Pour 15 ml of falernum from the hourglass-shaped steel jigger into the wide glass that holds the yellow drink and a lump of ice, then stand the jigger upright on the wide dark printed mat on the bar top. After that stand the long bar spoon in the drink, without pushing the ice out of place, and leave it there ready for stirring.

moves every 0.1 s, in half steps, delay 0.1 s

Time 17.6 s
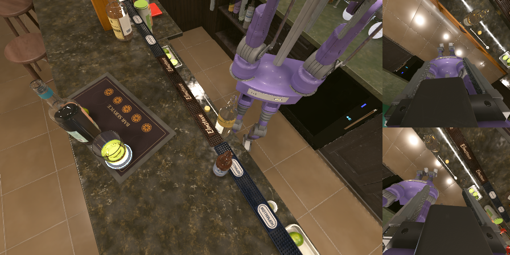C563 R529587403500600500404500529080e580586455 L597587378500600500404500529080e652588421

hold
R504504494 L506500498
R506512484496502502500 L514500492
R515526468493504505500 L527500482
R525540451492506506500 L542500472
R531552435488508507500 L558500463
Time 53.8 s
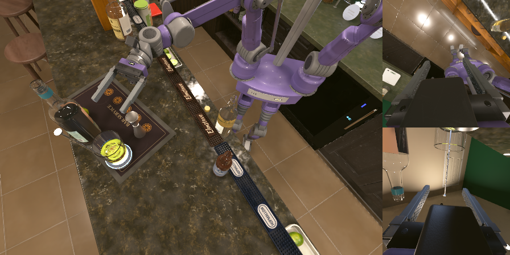C563 R445606327459509409591500459080e557592441 L647587346500600500404500529080e662589413

hold
hold
hold
hold
hold
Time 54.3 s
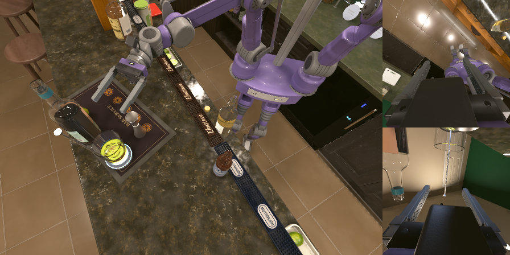C563 R445606327459509409591500459080e557592441 L647587346500600500404500529080e662589413

done
